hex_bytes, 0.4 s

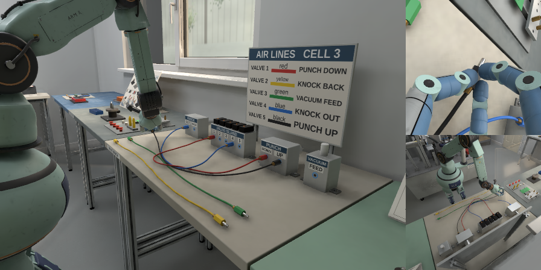R -227 297 1135, -16 62 77, 78 -40 48, 7, tips 0 -3 144, 13 7 146, -8 15 149. Base. Camera 349, 0 28 96, 100 0 0

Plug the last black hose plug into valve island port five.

60D9995105D067EA0BFFF800800800800800800800800800800800800
